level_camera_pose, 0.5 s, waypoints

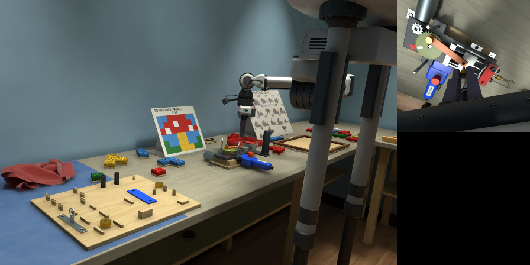R 204 275 1365, 0 100 0, 5 0 100, 11. Base. Camera 397, 1 20 98, 100 -7 0
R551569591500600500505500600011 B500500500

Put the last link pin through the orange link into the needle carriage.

R551572591500600500505500600000
